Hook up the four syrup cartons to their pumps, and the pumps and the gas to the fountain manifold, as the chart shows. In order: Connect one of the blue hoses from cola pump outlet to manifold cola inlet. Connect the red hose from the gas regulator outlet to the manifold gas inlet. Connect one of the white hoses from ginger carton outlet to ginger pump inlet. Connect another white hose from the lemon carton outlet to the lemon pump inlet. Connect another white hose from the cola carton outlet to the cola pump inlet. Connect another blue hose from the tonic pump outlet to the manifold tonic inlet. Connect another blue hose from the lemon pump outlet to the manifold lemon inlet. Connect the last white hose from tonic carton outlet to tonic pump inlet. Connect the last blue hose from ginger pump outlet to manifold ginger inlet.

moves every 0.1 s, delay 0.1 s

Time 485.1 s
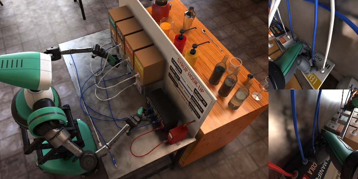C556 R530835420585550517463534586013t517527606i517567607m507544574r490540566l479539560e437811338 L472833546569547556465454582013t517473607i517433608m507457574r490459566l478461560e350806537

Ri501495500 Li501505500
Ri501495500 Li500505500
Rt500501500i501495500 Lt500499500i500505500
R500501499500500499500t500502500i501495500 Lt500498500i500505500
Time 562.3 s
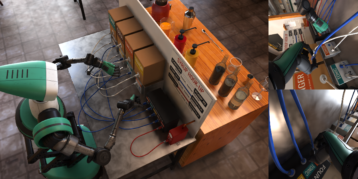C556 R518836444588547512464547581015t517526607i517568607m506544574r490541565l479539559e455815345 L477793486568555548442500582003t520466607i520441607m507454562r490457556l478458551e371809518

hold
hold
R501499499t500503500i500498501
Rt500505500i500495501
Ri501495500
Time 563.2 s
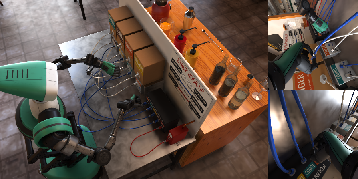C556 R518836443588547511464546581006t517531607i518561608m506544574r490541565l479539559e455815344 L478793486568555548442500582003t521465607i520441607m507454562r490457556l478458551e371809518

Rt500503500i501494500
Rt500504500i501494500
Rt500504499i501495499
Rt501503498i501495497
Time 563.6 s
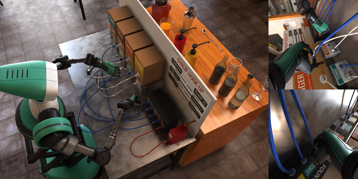C556 R518836443588547511464546581001t517534607i519555609m506544574r490541565l479539559e455815344 L478793486568555548442500582003t520465607i520441607m507454562r490457556l478458551e371809518

Rt502512492i503488491m500500497r500500498l500500498
Rt503521486i505480484r500500497
Rt503523485i505478483m500500497l501500497
Rt503523485m500500497r500500497
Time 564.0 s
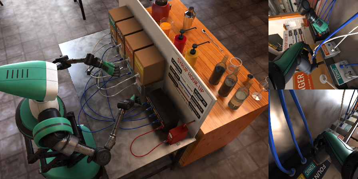C556 R518836444587547511464546581000t518534607i519554609m507544572r490541563l479539557e455815345 L478793486568555548442500582003t520465607i520441607m507454562r490457556l478458551e371809518

R500499500m500500497r500500497l501501498
R502499501t503524484i505477482m500500497l500500498
R504498502m500500497r500500497l500500498
R506498502m500500497l500500498
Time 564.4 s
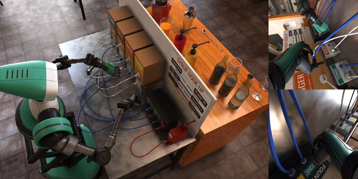C556 R518835444587547512464546581000t518534607i519554609m507544569r491540561l479540555e455815345 L477793486568555548442500582003t520465607i520441607m507454562r490457556l478458551e371809518

hold
R505499501500500499500m500500497r499501498l500501498
hold
hold
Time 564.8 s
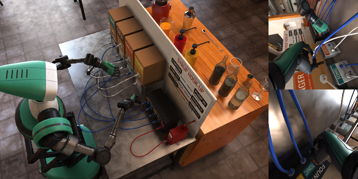C556 R519835444588547512464547581000t519534607i519554609m507544565r490541558l479540553e455815345 L477793486568555548442500582003t520465607i520441607m507454562r490457556l478458551e371809518

R508500502m500501498r500501499l500501499
R511500503
R514499504
R517500505r500501499l500501499
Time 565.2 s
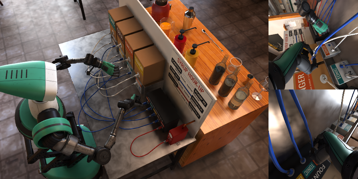C556 R519835444587547512464547581000t519534607i519554609m507545562r490542557l478541551e456815346 L477792485569555548442500582003t520465607i520441607m507454562r490457556l478458551e371809518

R517501506
R515500505
R514500504
R514501503
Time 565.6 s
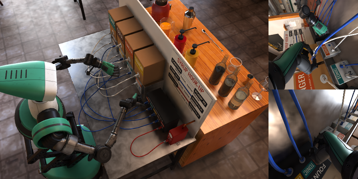C556 R522835446587547511464547581000t520534607i519554608m507545562r490542556l478542551e456814348 L477792485569555548442500582003t520465607i520441607m507454562r490457556l478458551e371809518

hold
hold
R508502501
R504502499
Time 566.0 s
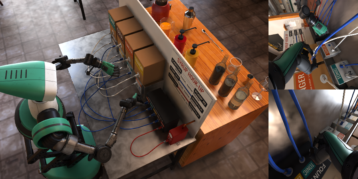C556 R522835446587547512464547581001t520534607i519554608m507545562r490543556l478542551e457814348 L477792485569555548442500582003t520465607i520441607m507454562r490457556l478458551e371809518

R499502497
R496502496t501519489i504482488 L502500501499500501500
R496502496t500507496i501493496 L501497501498499502500
Rt501499499i500500499 L502493502496497503500
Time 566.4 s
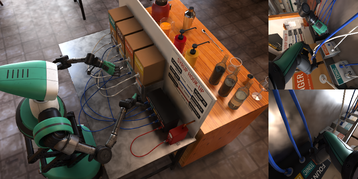C556 R521835446588546512465547581000t519534608i519554610m507545562r490542556l478542551e456815347 L478793486568556548442501581003t520465607i520441607m507454562r490457556l478458551e371809518

R498501498t501498500i500501499 L504488505492494506500t499489494i500509495
R500501499t502497500i500502499 L506485508488492508500
R501500500t501496500i500503499 L506486508488492509500
R501498500t500494500i499508499m500500502r500499502l500499501 L506490509489492509500
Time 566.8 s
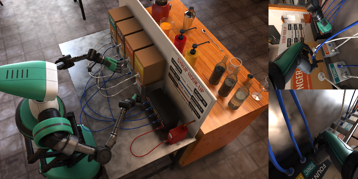C556 R521835445588547511465547581003t520532607i519556609m507545562r490543556l478542551e456815346 L479788489558568545435505575003t519465607i518441607m507454562r490457556l478458551e377807517

R499495499t498491499i499513499m500499506r500497503l501497503 L506499508490493507500
R497491499t498494500m500498507r500498506l501498505 L506510506492494505500
R494484498t498499500i499506500m500498508r500499504l500499503 L505523505495496504500
R493477496m500500506r500500503l500501504 L505534504497498502500
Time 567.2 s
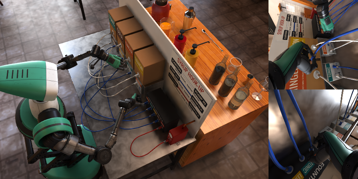C556 R520832445588547512465547581017t518524607i518568608m507543568r490540560l479540554e456814346 L482790491546579540427508568003t519465607i518441607m507454562r490457556l478458551e383805515

R491466495500501500500r500500502l500499504 L505544504498499501500
R490457494501503500500m500501502r500500502l501499504 L504548503
R489454491502504501500r500500502 L503540502
R487458487502505501500r500500502 L502529501
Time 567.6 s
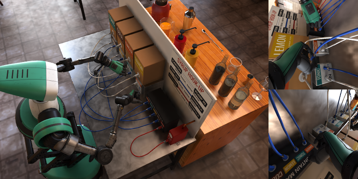C556 R516817442588546510467546582015t517526607i517568608m507544573r490540563l479539559e459811345 L484810493544581538426508567003t519465607i518441607m507454562r490457556l478458551e377811514

R482471479504509501500r500500502 L501515500
R477485471506513501500m500500501r500500502
R483492467507516501500e489508480
R493494467507517502500
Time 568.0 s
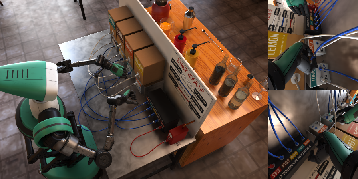C556 R508806431588547501478539590015t517526607i517568608m507544574r490540565l479539559e458809340 L484815493544581539426509567003t519465607i518441607m507454562r490457556l478458551e374814513

R499494469507517502500
R502493470507517502500
R502493469507517502500
R502493469507517501500
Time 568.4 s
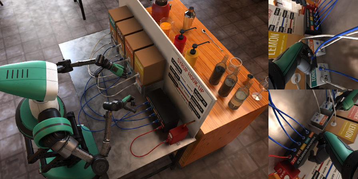C556 R507803417584551484501528596015t517526607i517568608m507544574r490540566l479539559e454811332 L484815493544581539426509567003t519465607i518441607m507454562r490457556l478458551e374814513

R502493469507517501500
R502492469507517502500
R502492469507517502500
R503492469507517501500
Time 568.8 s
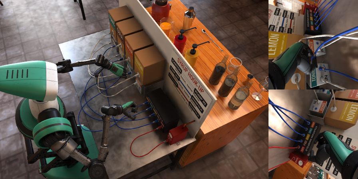C556 R508800403577556470524517595015t517526607i517568608m507544574r490540566l479539559e451810326 L484815493544581539426509567003t519465607i518441607m507454562r490457556l478458551e374814513

R503492469507517501500
R503492469507517501500
R503492469507516502500
R503492469508516502500
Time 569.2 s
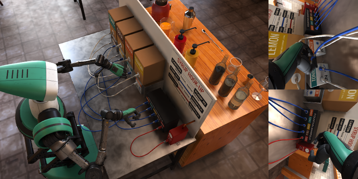C556 R509797389567562459547507588015t517526607i517568608m507544574r490540566l479539559e448810320 L484815493544581539426509567003t519465607i518441607m507454562r490457556l478458551e374814513

R502492469507517501500e494501495
R502492471506516501500
R501495482504510501500
hold
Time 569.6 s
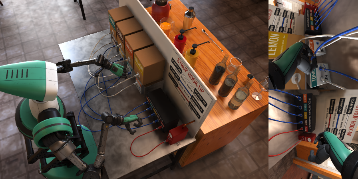C556 R510794376555568452566500575015t517526607i517568608m507544574r490540566l479539559e446810317 L484815493544581539426509567003t519465607i518441607m507454562r490457556l478458551e374814513

hold
hold
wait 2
L500499499
hold
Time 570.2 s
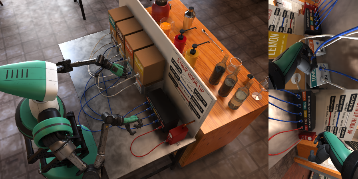C556 R510794375554568451567500574015t517526607i517568608m507544574r490540566l479539559e446810317 L484815493544581539426509567003t519465607i518441607m507454562r490457556l478458551e374814513

hold
L499499500
hold
L500501499501501500500
L504508497504506502500
L508515496508511505500
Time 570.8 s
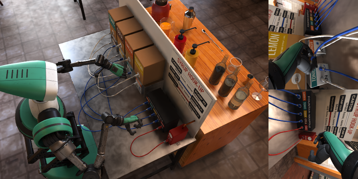C556 R510794375554568451567500574015t517526607i517568608m507544574r490540566l479539559e446810317 L484815493544581539426508567003t519465607i518441607m507454562r490457556l478458551e374814513

L510517494510514506500t499489493i502510495
L510517492510514505500t499487492i502512494m500501500
L511514487509513505500t500485490i503514492
L513511483508513505500t501483489i503516490
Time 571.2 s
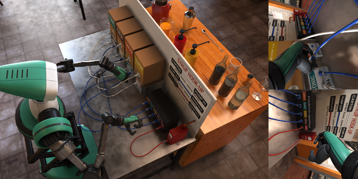C556 R510794375554568451567500574015t517526607i517568608m507544574r490540566l479539559e446810317 L488822490546579541440493580003t518465607i518441608m507454562r490457556l478458551e379812512

L515508478507512504500t503480487i504519488
L516506474507510504500t502484491i503515491r500499500
L516505473507509503500t502488493i501512493m500499499r500499499l500500499
L515506473506508503500t502486492i502514492
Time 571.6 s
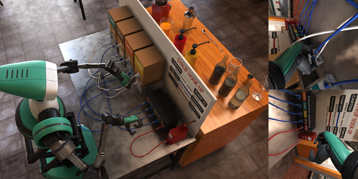C556 R510794375554568451567500574015t517526607i517568608m507544574r490540566l479539559e446810317 L495826482548577542456480587002t517465607i519441608m507455562r490457556l478458551e389810508

L512508477505506502500t502484490i503516490
L511510484504504501500t503481488i504518489m500500501r500500501l500501501
L508514490t503479487i503519487
L506514495t503477485i503521485
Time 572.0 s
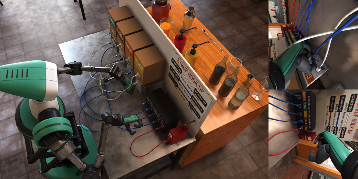C556 R510794375554568451567500574015t517526607i517568608m507544574r490540566l479539559e446810317 L501830474549576542465474590002t518465607i519441608m507454562r490456555l478458550e396809503

L503509498
hold
L500500499501500501500
hold
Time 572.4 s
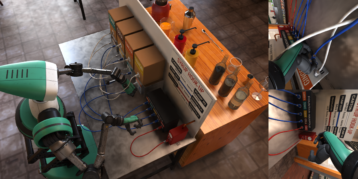C556 R510794375554568451567500574015t517526607i517568608m507544574r490540566l479539559e446810317 L502834472550576542465473590002t518465607i519441608m507454563r490456556l478458551e397810501

hold
hold
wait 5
L501498502
L502497503
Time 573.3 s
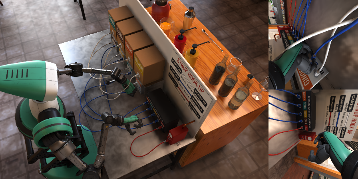C556 R510794375554568451567500574015t517526607i517568608m507544574r490540566l479539559e446810317 L502834472549576542466473590002t518465607i519441608m507454563r490456556l478458551e397810501

L502498502
hold
hold
L502499502
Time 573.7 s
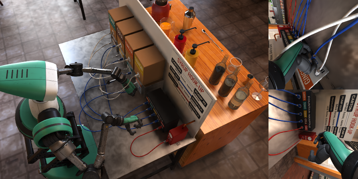C556 R510794375554568451567500574015t517526607i517568608m507544574r490540566l479539559e446810317 L503833473550576542466472590002t517465607i519441608m507454563r490456556l478458551e397810501

L504499503
L506499503
L507500503
L508500504
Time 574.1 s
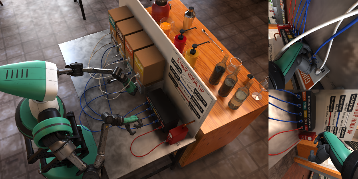C556 R510794375554568451567500574015t517526607i517568608m507544574r490540566l479539559e446810317 L505833474550576542466472590002t518465607i519441608m507454563r490456556l478458551e398809501

L507499504
L505499503
hold
hold
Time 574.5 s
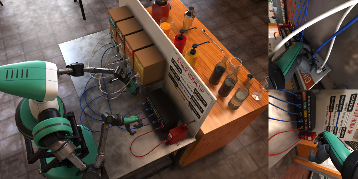C556 R510794375554568451567500574015t517526607i517568608m507544574r490540566l479539559e446810317 L507833475550576542466472590002t517465607i519441608m507454563r490456556l478458551e400808500

hold
L504501501501497498500
L507501502503495495500
L508501503504494494500
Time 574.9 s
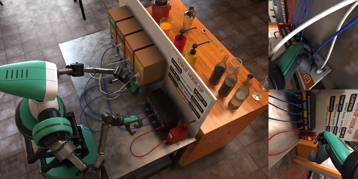C556 R510794375554568451567500574015t517526607i517568608m507544574r490540566l479539559e446810317 L507834475550575543464473589002t517465607i519441608m507454563r490456556l478458551e400809500

L509501504503494494500
hold
hold
L502500502501499500500
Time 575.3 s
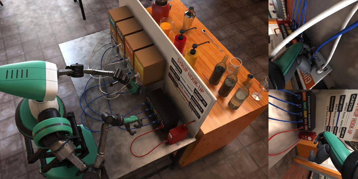C556 R510794375554568451567500574015t517526607i517568608m507544574r490540566l479539559e446810317 L510834476553570549456473586002t518465607i519441608m507454563r490456556l478458551e399810499

hold
hold
L501500502t502483489i502517489
L500500501t500494497i500506497
L499500501t500501500i500499500
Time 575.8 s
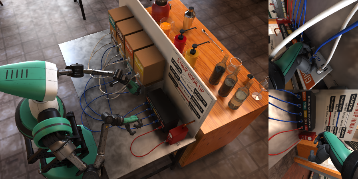C556 R510794375554568451567500574015t517526607i517568608m507544574r490540566l479539559e446810317 L510834476553569549456473586002t518465607i519441608m507454563r490456556l478458551e399810499

Lt500502500
L499500500502500500500t500503500i500498500
L498501499504501499500t500503500i500498500
L496501497507503497500t500506500i499494500m500501502r500501501l500501501
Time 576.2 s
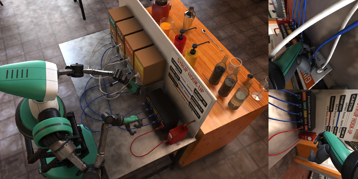C556 R510794375554568451567500574015t517526607i517568608m507544574r490540566l479539559e446810317 L510834476553569550456472585005t518467606i519439608m507454563r490456556l478458551e399810499

L495501496510505496500t500507501i499492499m500502506r500500503
L494501496512506496500i498495500m500502507r500501504l501502505
L493501496512506496500t500503500i499498500m500501507r500502507l501501504
L494501496512506496500t499501499m500500506
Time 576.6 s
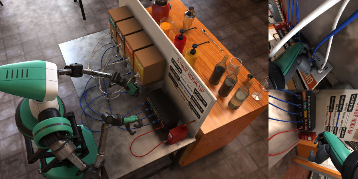C556 R510794375554568451567500574015t517526607i517568608m507544574r490540566l479539559e446810317 L508834475560559554460463584015t518473607i518432608m507456568r490457559l478460553e396811501

L494501497512505496500r500500503l501501503
L496500497508503497500r500500502l501501503
hold
Ll500500502
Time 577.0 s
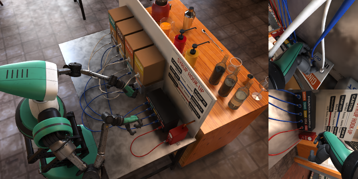C556 R510794375554568451567500574015t517526607i517568608m507544574r490540566l479539559e446810317 L506834474567547557464453581015t517474606i518432608m507456574r490458564l479461557e394812503

Lm500500501r500501501
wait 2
L500498499t501498500i500503500
Lt501495500i500505500
Li500505500
Li500505500
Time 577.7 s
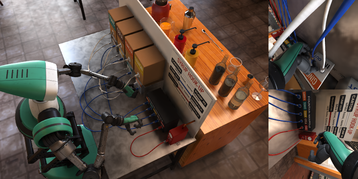C556 R510794375554568451567500574015t517526607i517568608m507544574r490540566l479539559e446810317 L506834474567547557464453581013t517473606i518434608m507456574r490460566l479461559e394812502

Li501505500
Lt500499500i501505500
Lt500498500i501505500
Lt500497500i501505500
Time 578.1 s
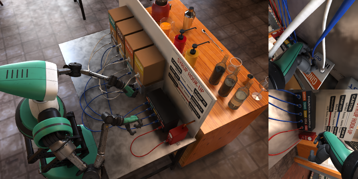C556 R510794375554568451567500574015t517526607i517568608m507544574r490540566l479539559e446810317 L506834474567547557464453581006t518469606i518440608m507456574r490460566l479461559e394812502

Lt500496500i501505500
Lt500498500i500501499
Lt500493496i501508494m500500498r500500499l500499499
Lt502484490i503516488m500500497r500500497l501499498
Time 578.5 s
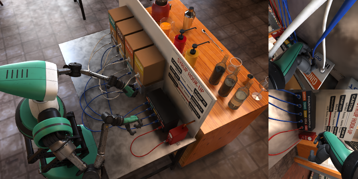C556 R510794375554568451567500574015t517526607i517568608m507544574r490540566l479539559e446810317 L506834474567547557464453581003t518467607i519443609m507456574r490460566l479461559e394812502

Lt503478486i505522484l501500497
Lm500500497r500500497l501500497
L501499500t503477485m500500497r500500497
L503499501i505523483m500500497r500500497l500500498
